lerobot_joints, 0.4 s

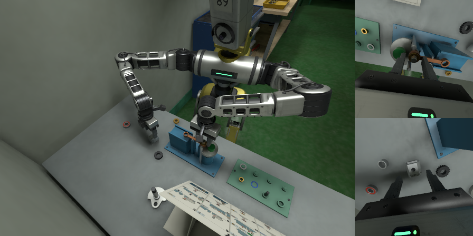R joints 99 69 -107 120 -92 81 -102, 371 -284 80, 0 0 -100, 45 89 0, 63. L joints 112 13 -106 100 -70 77 70, 383 -4 155, 0 0 -100, -21 -98 0, 42. Torso joints 348. Base. Camera 786 74 764, -60 -29 -75, -38 92 -5
{"right_j1.pos": 98.8, "right_j2.pos": 68.6, "right_j3.pos": -106.9, "right_j4.pos": 119.8, "right_j5.pos": -91.6, "right_j6.pos": 80.7, "right_j7.pos": -102.3, "right_grip.pos": 58, "left_j1.pos": 111.7, "left_j2.pos": 13.2, "left_j3.pos": -105.8, "left_j4.pos": 100.4, "left_j5.pos": -70.3, "left_j6.pos": 76.6, "left_j7.pos": 69.6, "left_grip.pos": 38, "t1.pos": 347.6, "forward.pos": 0.0, "left.pos": 0.0, "turn_left.pos": 0.0}

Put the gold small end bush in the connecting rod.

{"right_j1.pos": 98.8, "right_j2.pos": 68.6, "right_j3.pos": -106.9, "right_j4.pos": 119.8, "right_j5.pos": -91.6, "right_j6.pos": 80.7, "right_j7.pos": -102.3, "right_grip.pos": 58, "left_j1.pos": 112.1, "left_j2.pos": 13.3, "left_j3.pos": -105.5, "left_j4.pos": 100.3, "left_j5.pos": -69.9, "left_j6.pos": 77.0, "left_j7.pos": 69.4, "left_grip.pos": 39, "t1.pos": 347.6, "forward.pos": -0.2, "left.pos": 0.0, "turn_left.pos": 0.0}
